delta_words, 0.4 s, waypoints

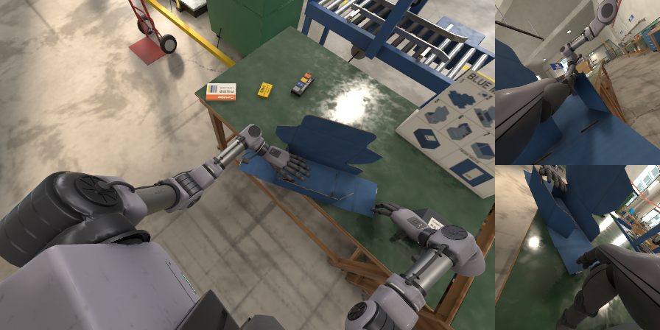R 511 744 55, -1 100 0, -30 -1 95, 96, tips 15 -12 123, 26 106 124, 5 106 125, -16 107 121, -40 102 103. L 161 770 255, 45 82 -35, -72 57 39, 28, tips 51 -105 74, 30 -143 97, 5 -153 102, -20 -144 97, -44 -123 84. Base. Camera 1597, 0 93 36, 100 0 0

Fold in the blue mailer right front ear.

R left 34 down 6 away 21 ccw 6t500500500i500500500m500500500r500500500l500501499 L left 6 down 15 near 6 cw 1 tipleft 1 open 5t513505500i500501501m500501501r500500500l500501501 B500500500
